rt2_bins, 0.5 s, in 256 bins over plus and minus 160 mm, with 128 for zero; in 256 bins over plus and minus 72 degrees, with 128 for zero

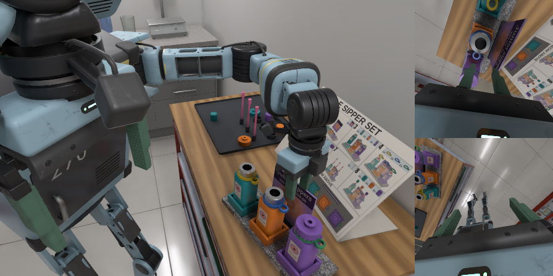R 395 -174 458, 0 0 -100, 0 -100 0, 110. L 555 177 214, 4 2 -100, 43 90 4, 38. Base. Camera 587 -290 658, -40 71 -57, 88 48 -2

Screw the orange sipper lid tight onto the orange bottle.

0 128 128 128 128 128 128 0 68 202 120 131 119 159 168 128 128 128
